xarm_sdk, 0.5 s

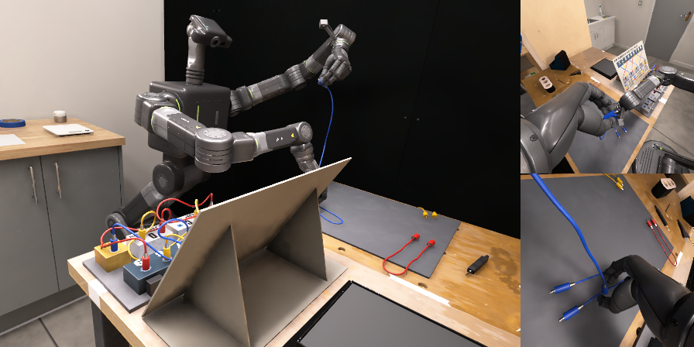R 515 3 895, -23 1 -97, 96 15 -23, 30, tips 15 24 124, 24 69 125, 6 69 125, -10 41 66, -21 39 59. L 469 136 1271, -35 -40 -85, -74 67 -1, 9, tips 15 -33 124, 23 -57 125, 6 -58 125, -10 -43 56, -22 -42 51. Base. Camera 814 -949 1292, -43 84 -32, 87 48 8
right.set_servo_cartesian([515.3, 3.0, 895.3, -166.8, -2.3, 98.2])
right.set_gripper_position(263)
right.move_thumb(14.9, 24.5, 124.2)
right.move_index(23.6, 69.0, 125.2)
right.move_middle(6.1, 69.4, 125.3)
right.move_ring(-9.6, 40.7, 66.1)
right.move_little(-21.1, 39.0, 59.2)
left.set_servo_cartesian([469.1, 135.9, 1271.2, -179.7, -32.3, -132.1])
left.set_gripper_position(83)
left.move_thumb(14.9, -33.0, 124.1)
left.move_index(23.3, -57.2, 124.9)
left.move_middle(6.5, -57.6, 124.9)
left.move_ring(-10.3, -43.0, 56.1)
left.move_little(-22.0, -41.7, 50.6)
base.move(0.0, 0.0, 0.0)

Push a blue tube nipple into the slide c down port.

right.set_servo_cartesian([515.4, 2.5, 893.8, -166.9, -2.4, 98.2])
right.set_gripper_position(192)
right.move_thumb(14.8, 28.2, 124.2)
right.move_index(23.6, 64.3, 125.2)
right.move_middle(6.1, 64.0, 125.3)
right.move_ring(-9.7, 39.7, 66.1)
right.move_little(-20.9, 38.9, 59.0)
left.set_servo_cartesian([469.0, 135.2, 1271.4, -179.8, -32.2, -132.0])
left.set_gripper_position(0)
left.move_thumb(15.5, -43.0, 121.1)
left.move_index(22.4, -53.5, 124.0)
left.move_middle(6.0, -52.0, 122.3)
left.move_ring(-10.7, -42.5, 55.7)
left.move_little(-21.6, -41.7, 50.6)
